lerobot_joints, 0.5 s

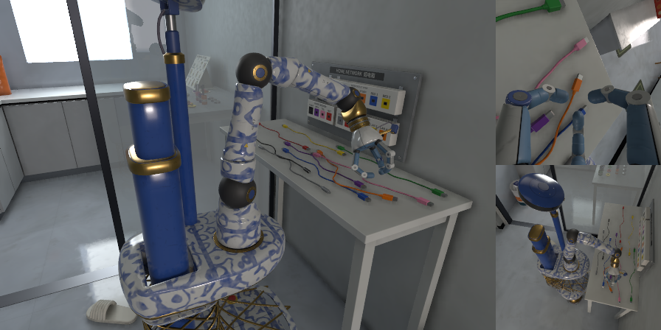R joints -29 4 -32 110 -39 65 160, 448 -164 63, 8 -61 -79, -84 -46 28, 33, tips 0 -24 133, 20 12 133, -21 12 133. Torso joints 262. Base. Camera -236 -756 443, 37 84 -39, 91 -40 -1
{"j1.pos": -29.2, "j2.pos": 4.2, "j3.pos": -32.4, "j4.pos": 109.7, "j5.pos": -39.4, "j6.pos": 65.0, "j7.pos": 159.9, "grip.pos": 23, "thumb_x.pos": 0.0, "thumb_y.pos": -24.4, "thumb_z.pos": 132.5, "index_x.pos": 20.5, "index_y.pos": 12.4, "index_z.pos": 132.9, "middle_x.pos": -21.3, "middle_y.pos": 12.0, "middle_z.pos": 132.5, "t1.pos": 261.5, "forward.pos": 0.0, "left.pos": 0.0, "turn_left.pos": 0.0}

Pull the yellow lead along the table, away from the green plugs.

{"j1.pos": -30.7, "j2.pos": 0.8, "j3.pos": -29.8, "j4.pos": 110.6, "j5.pos": -35.8, "j6.pos": 62.3, "j7.pos": 150.4, "grip.pos": 16, "thumb_x.pos": 0.0, "thumb_y.pos": -19.4, "thumb_z.pos": 132.5, "index_x.pos": 16.3, "index_y.pos": 9.2, "index_z.pos": 131.9, "middle_x.pos": -17.0, "middle_y.pos": 9.6, "middle_z.pos": 131.5, "t1.pos": 261.5, "forward.pos": 0.1, "left.pos": 0.1, "turn_left.pos": 0.0}
